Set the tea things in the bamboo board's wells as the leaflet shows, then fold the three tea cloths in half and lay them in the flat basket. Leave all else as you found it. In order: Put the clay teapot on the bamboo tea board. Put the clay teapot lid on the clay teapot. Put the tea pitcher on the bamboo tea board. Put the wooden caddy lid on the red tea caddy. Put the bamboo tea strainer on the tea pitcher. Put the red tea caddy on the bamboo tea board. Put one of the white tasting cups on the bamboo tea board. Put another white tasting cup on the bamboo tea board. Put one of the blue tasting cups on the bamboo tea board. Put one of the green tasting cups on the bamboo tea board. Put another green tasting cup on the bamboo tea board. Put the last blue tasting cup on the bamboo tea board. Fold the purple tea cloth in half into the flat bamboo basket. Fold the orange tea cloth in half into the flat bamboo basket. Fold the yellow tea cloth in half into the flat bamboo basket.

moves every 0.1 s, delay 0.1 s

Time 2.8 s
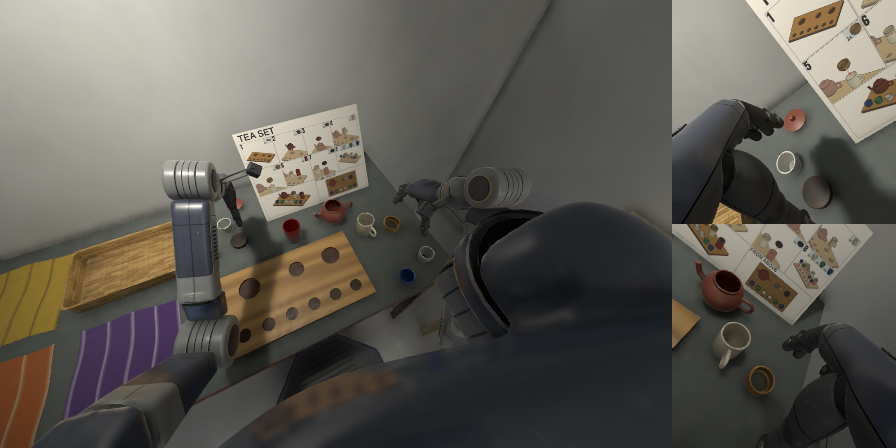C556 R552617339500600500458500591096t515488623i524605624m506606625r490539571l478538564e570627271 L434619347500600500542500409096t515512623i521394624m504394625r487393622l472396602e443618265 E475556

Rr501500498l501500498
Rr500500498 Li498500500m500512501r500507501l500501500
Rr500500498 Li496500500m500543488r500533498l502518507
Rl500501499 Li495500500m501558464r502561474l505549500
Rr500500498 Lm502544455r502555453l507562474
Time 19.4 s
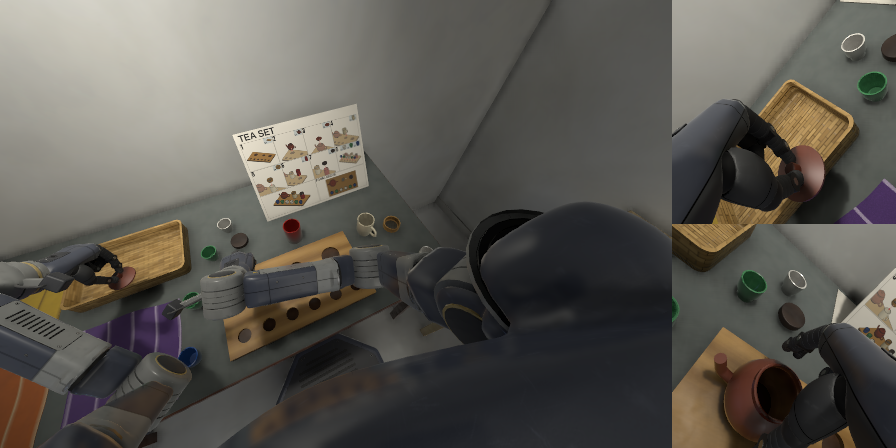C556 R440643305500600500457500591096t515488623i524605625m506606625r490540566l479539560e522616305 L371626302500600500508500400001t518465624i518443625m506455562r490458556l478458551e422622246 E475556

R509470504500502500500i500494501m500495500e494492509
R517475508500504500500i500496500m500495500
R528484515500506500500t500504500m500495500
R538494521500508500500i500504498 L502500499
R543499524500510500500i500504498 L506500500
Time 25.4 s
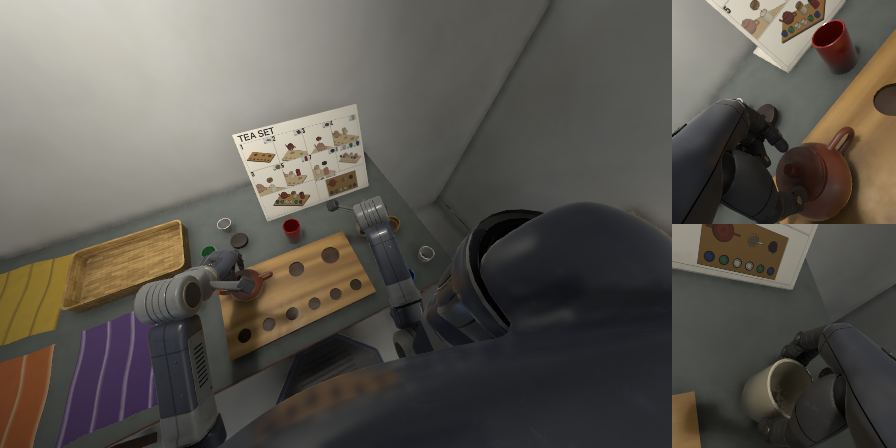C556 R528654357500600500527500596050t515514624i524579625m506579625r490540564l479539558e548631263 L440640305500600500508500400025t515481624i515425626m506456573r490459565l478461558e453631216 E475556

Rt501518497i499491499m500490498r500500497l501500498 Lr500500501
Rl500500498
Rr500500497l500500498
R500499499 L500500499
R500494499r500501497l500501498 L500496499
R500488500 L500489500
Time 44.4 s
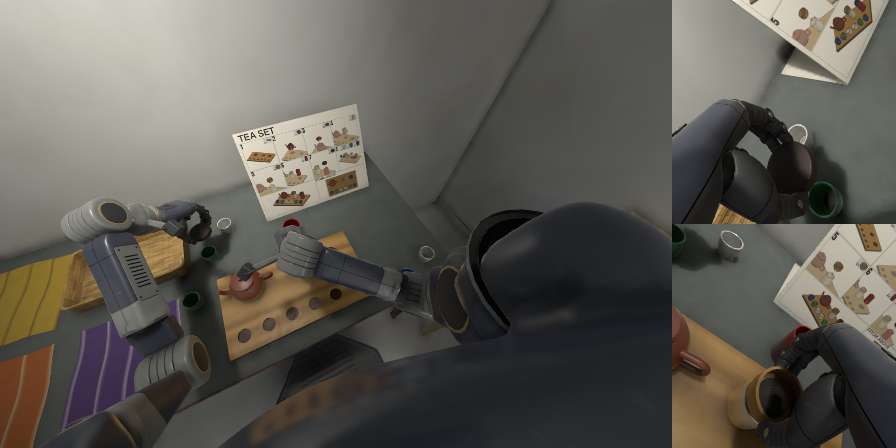C556 R472639320500600500458500591051t515510624i524575625m506576625r490542556l478542551e551628289 L408631335500600500483500402048t516485624i524422625m507422625r490457556l478458551e430622253 E475556

R501506500e502500498
R500506500
hold
R501501499
hold
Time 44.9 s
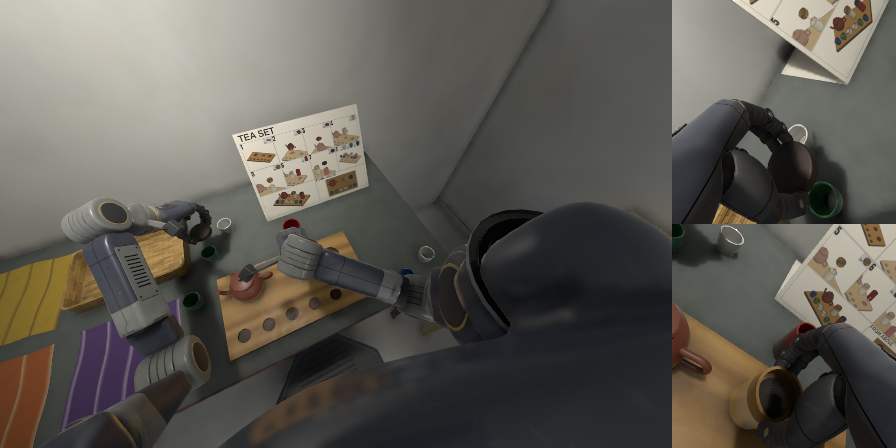C556 R472641320500600500459500591051t515510624i524575625m506576625r490542556l478542551e552628288 L408631335500600500483500402048t516485624i524422625m507422625r490457556l478458551e430622253 E475556

hold
Rt501512499i500494499m500494499r500501500
Rt500504500i500498500m500498500
Rt500499500i500501500m500501500r500499500
Rt500498500i500502500m500502500r500499500
Rt500497500i500504500m500503500
Rt500496500i500504500m500504500
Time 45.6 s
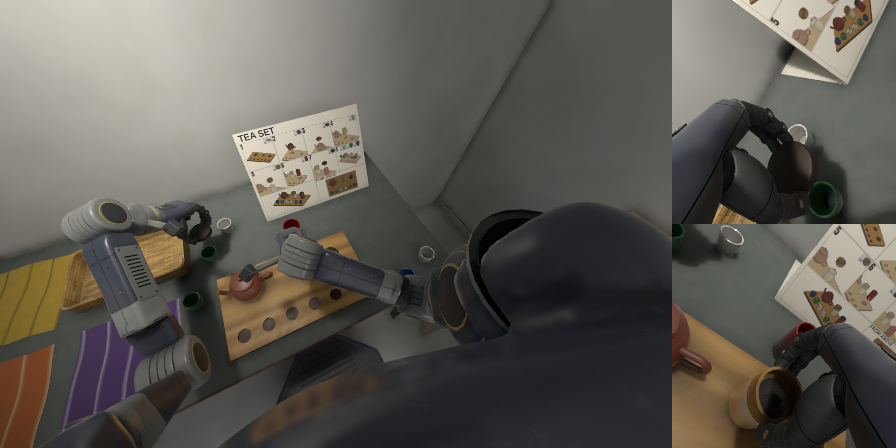C556 R472641320500600500459500591055t515508624i524577625m506578625r490542556l478542551e552628288 L408631335500600500483500402048t516485624i524422625m507422625r490457556l478458551e430622253 E475556

Rt500490500i500514500m500514500r500500503l500498503
Ri500515500m500515500r500499503l500499503 Lt500482497
Rt500495500r500499507l500499504
hold
Rl501498504
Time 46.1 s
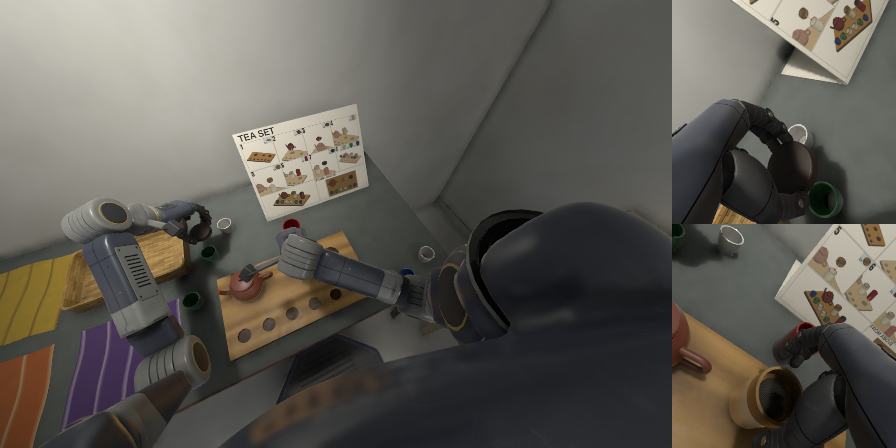C556 R472641320500600500459500591081t515498624i524594626m506594625r490540561l478541555e552628288 L408631335500600500483500402048t516485624i524422625m507422625r490457556l478458551e430622253 E475556

Rr500500502
Rr500500502l501499503
Rr500500502
Rl500500502
R500500499
R501495499
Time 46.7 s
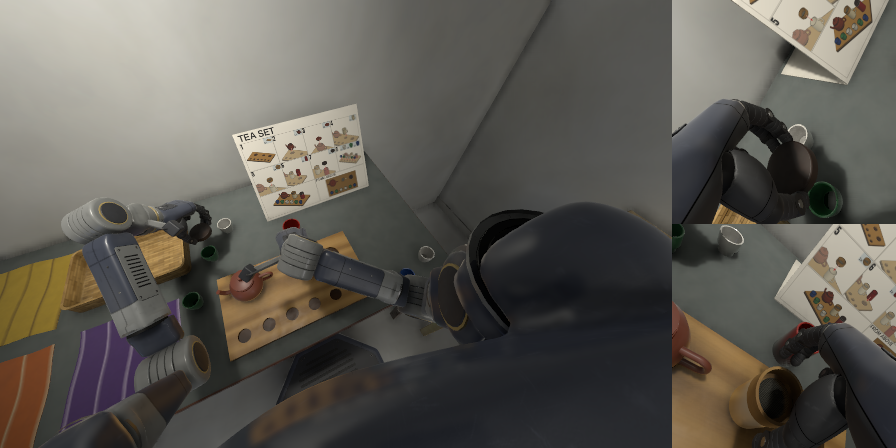C556 R472641320500600500459500591081t515499624i524594625m506594625r490540566l478539559e552628288 L408631335500600500483500402048t516485624i524422625m507422625r490457556l478458551e430622253 E475556

R501488499
R501480502
R500476506
R498481517
R496489529
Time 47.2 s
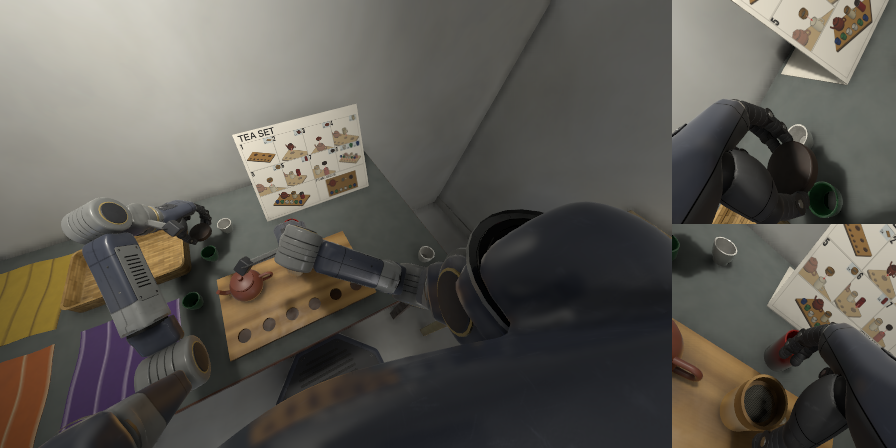C556 R472632322500600500458500591081t515499624i524594625m506594625r490540566l478539560e548624299 L408631335500600500483500402048t516485624i524422625m507422625r490457556l478458551e430622253 E475556

R495497536e499489522
R494501539
R494503540
R494505537
R496512529
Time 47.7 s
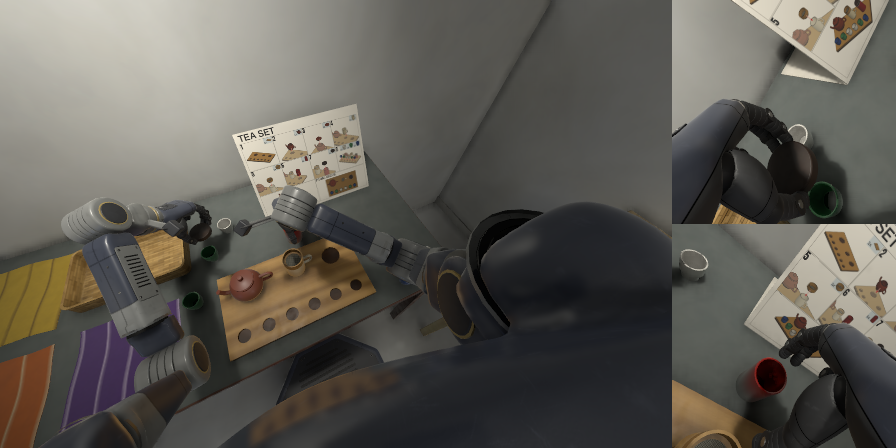C556 R469631343500600500459500591081t515499624i524594625m506594625r490540566l478539560e547619309 L408631335500600500483500402048t516485624i524422625m507422625r490457556l478458551e430622253 E475556

R498519520
R499519510
R500514503
R500508499
hold
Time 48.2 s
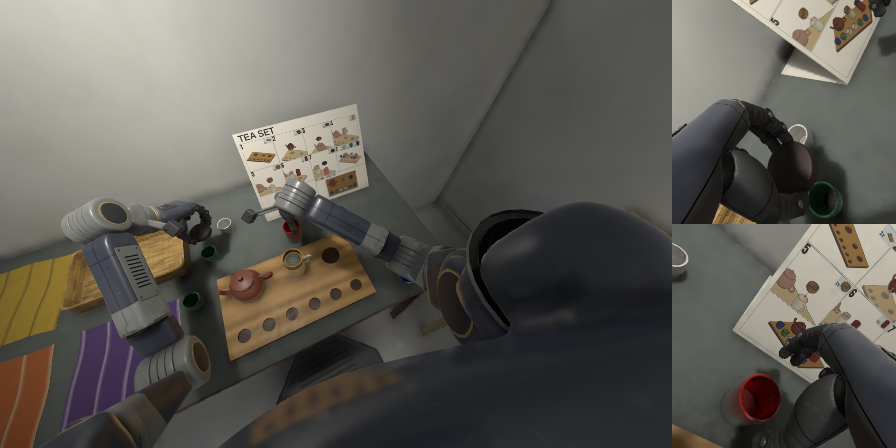C556 R468639351500600500458500591081t515499624i524594625m506594625r490540566l478539560e548620307 L408631335500600500483500402048t516485624i524422625m507422625r490457556l478458551e430622253 E475556

hold
hold
R501507500t500502500i500499500m500499500
R500513500t500508501i499496501m500496500r500500499l501500499e504502496
R500518499t500502500i499499500m500499500r500500501l501500500e505503494
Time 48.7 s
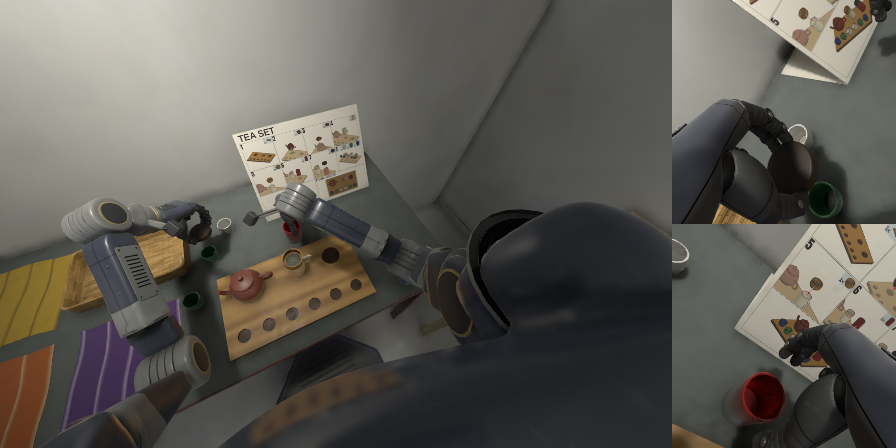C556 R468641351500600500458500591080t515500624i524594626m506594625r490540566l478539560e548620306 L408631335500600500483500402048t516485624i524422625m507422625r490457556l478458551e430622253 E475556

R500520499500499500500t500508501i499496501m500496500r500500499l501500498
R500520499t500500499i500501500m500499500r500500501l500500501
R501518499t500498500m500501500
R501516499i501501499m500502500l500500501
R501513499t500497500
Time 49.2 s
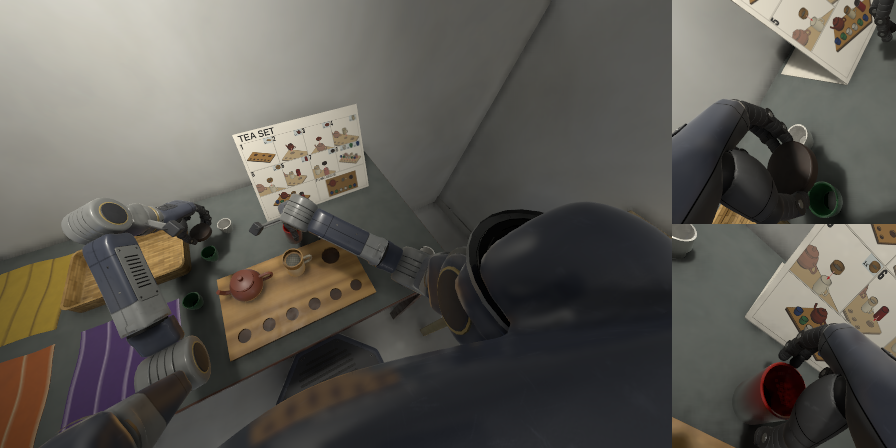C556 R467652351500600500458500591075t515502625i523592626m506592625r490540566l479539560e550623301 L408631335500600500483500402048t516485624i524422625m507422625r490457556l478458551e430622253 E475556

R500507499
R500502500
hold
Rt500503500i500496500m500496500
Ri500495500m500495500
Rt500503500i500495500m500495500
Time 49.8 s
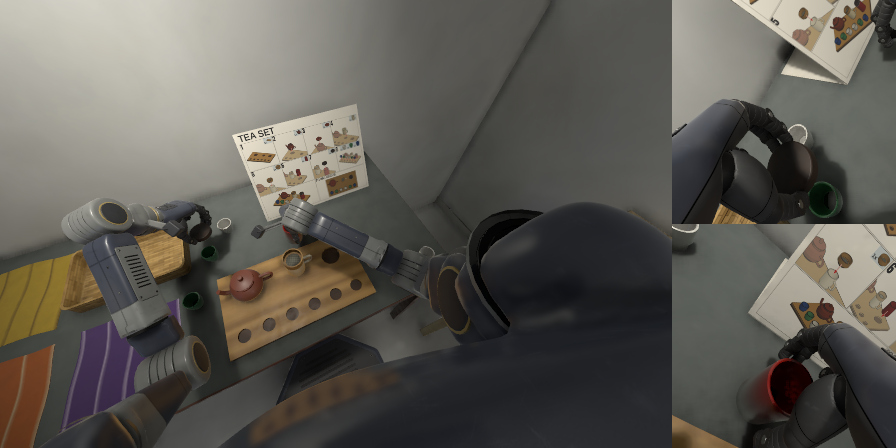C556 R467654351500600500458500591073t515503625i524590625m506591625r490540566l479539560e550623301 L408631335500600500483500402048t516485624i524422625m507422625r490457556l478458551e430622253 E475556

Rt500503500i500495500m500495500
Rt500503500i500495500m500495500
Rt500503500i500495500m500495500
Rt500503500i500495500m500495500
Rt500503500i500495500m500495500
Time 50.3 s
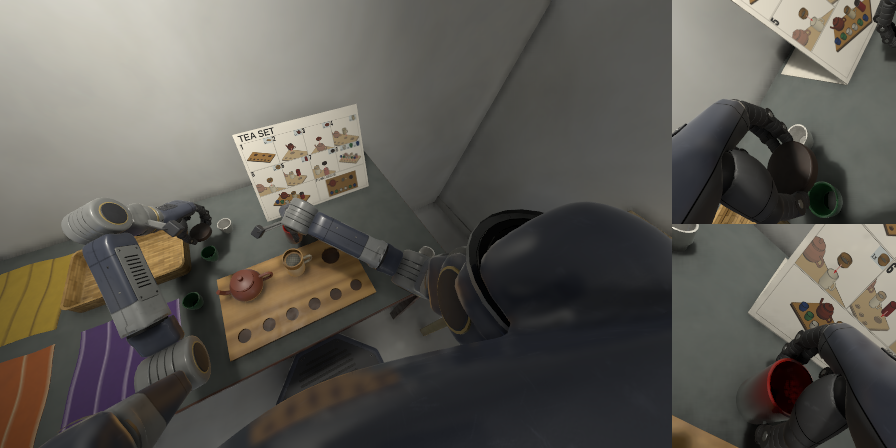C556 R467654351500600500458500591061t515507625i524582625m506583625r490540566l479539560e550623301 L408631335500600500483500402048t516485624i524422625m507422625r490457556l478458551e430622253 E475556

Rt500504500i500495500m500495500
Rt500504500i499500500m500495500
Rt500504500i500502500m500495500
Rt500500499i500499500m500499500
Rt500506500i500495500m500497499r500500499l500500499
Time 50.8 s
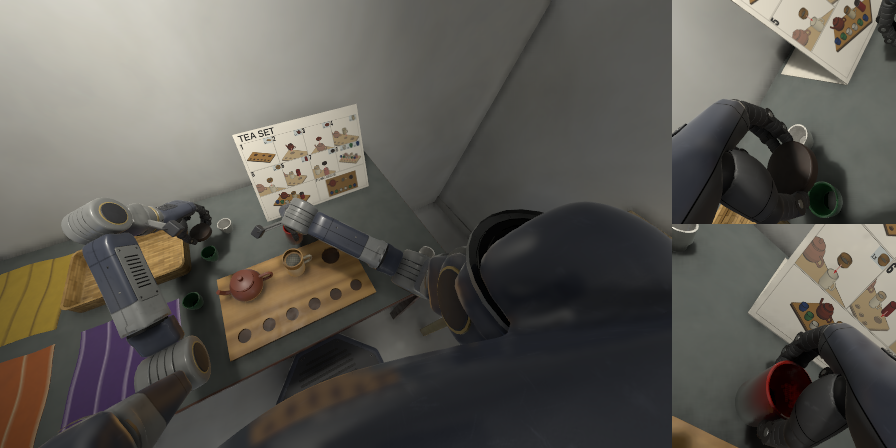C556 R467654351500600500458500591053t515511625i524580625m506577626r490540566l479539560e550623301 L408631335500600500483500402048t516485624i524422625m507422625r490457556l478458551e430622253 E475556

Rt501513499i499492499m500494498r500500497l500500497
Rt501518498i499491499m500492498l501500497
Rm500492498r500500497
Rt501519498i499490499m500490498r500500497l501501497
hold
Rr500500497l500500498
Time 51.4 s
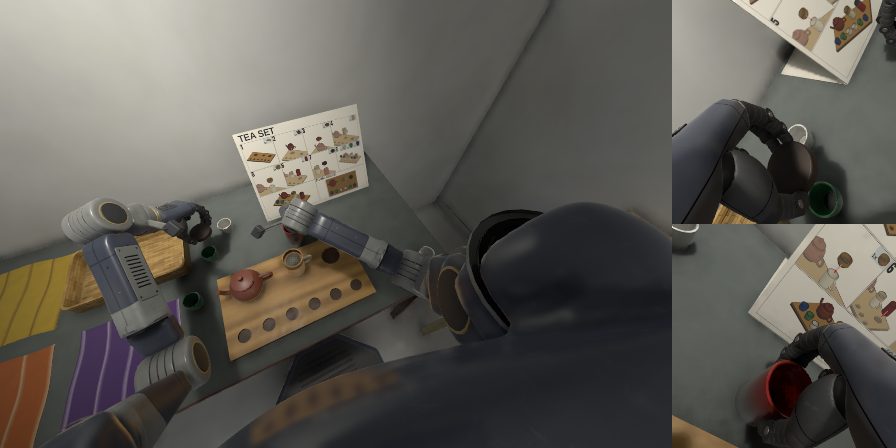C556 R468654351500600500458500591049t515512624i524577625m506576625r490540562l479539556e550623301 L408631335500600500483500402048t516485624i524422625m507422625r490457556l478458551e430622253 E475556

R500499499r500500497l500500498
R501494499
R501487499t501519497r500501497l500501498
R502480500
R505475500500501500500
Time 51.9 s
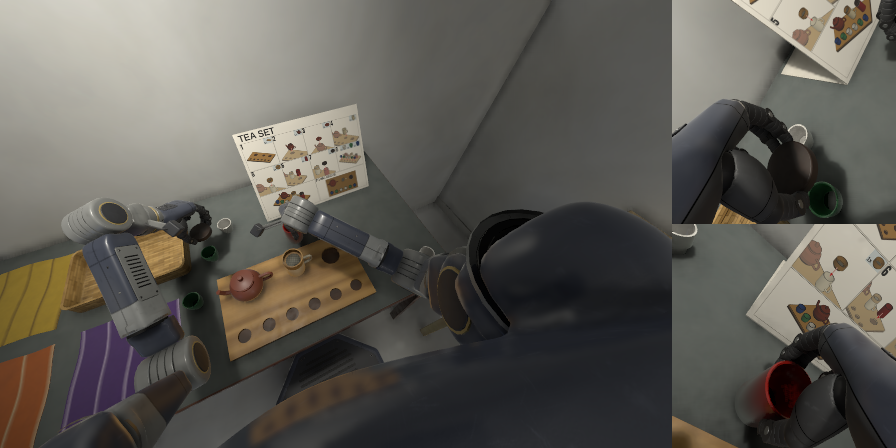C556 R468650351500600500458500591049t515512625i524576626m506576625r490541558l479540553e550622302 L408631335500600500483500402048t516485624i524422625m507422625r490457556l478458551e430622253 E475556

R512475498r500501499l500501499e505497506
R521480497e511501498
R529489496e515506486
R533496495r499501499l500501499e516510476
R534499493e514512468
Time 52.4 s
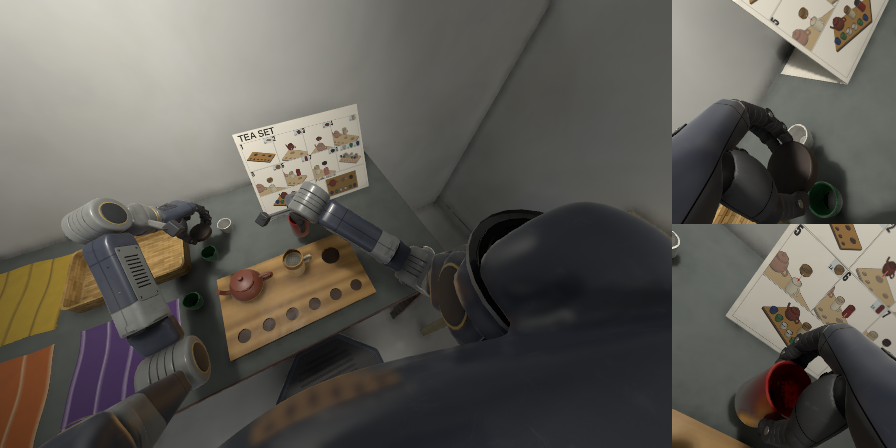C556 R478639350500600500459500591049t515512624i524576626m506576626r490542557l478541551e556624298 L408631335500600500483500402048t516485624i524422625m507422625r490457556l478458551e430622253 E475556

R533500489e510513462
R530501482e503513455
R526501476
R521501473
R515501473500500500500
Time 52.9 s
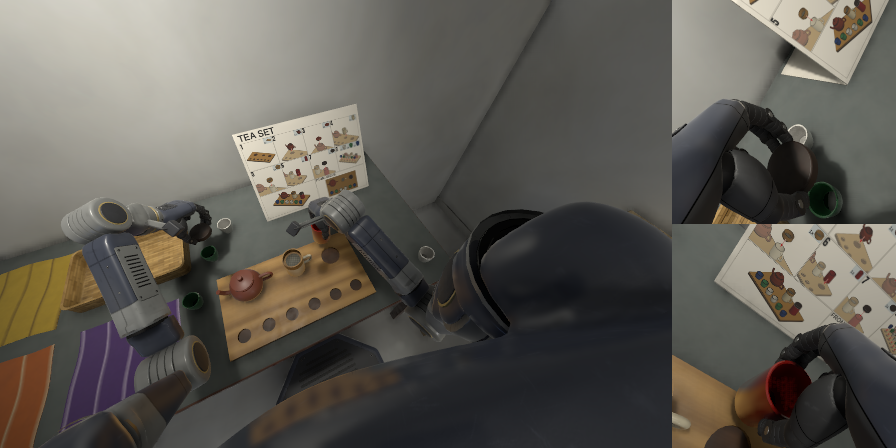C556 R494639341499600500459499591049t515512624i524576626m506576626r490542556l478542551e552631269 L408631335500600500483500402048t516485624i524422625m507422625r490457556l478458551e430622253 E475556

R511505477e455495433
R509510482e465489447
R506513489
R503513496
R501509499
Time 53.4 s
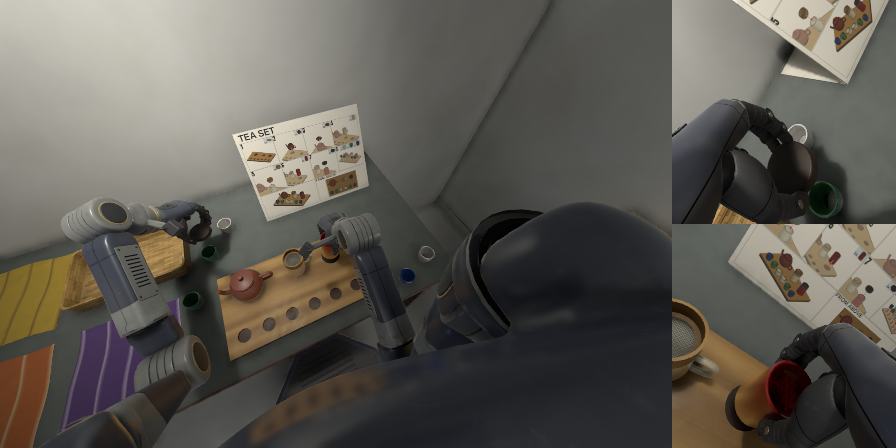C556 R499643332499600500459499591049t515512624i524576626m506576626r490542556l478542551e537627245 L408631335500600500483500402048t516485624i524422625m507422625r490457556l478458551e430622253 E475556

hold
hold
R500504499
R500507499
R499508499
